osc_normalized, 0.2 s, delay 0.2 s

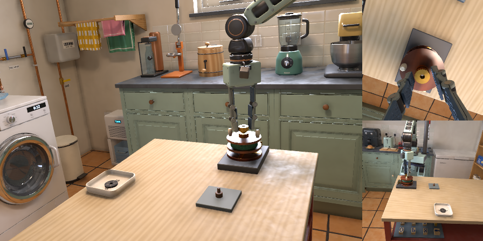R 577 117 123, 0 1 -100, 64 77 1, 39. Base. Camera 119 920 431, 63 -72 -30, -77 -63 -9

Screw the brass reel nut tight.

[0.003, -0.005, 0.001, 0.001, -0.001, 0.669, 0.44, 0.000, 0.000, 0.000]
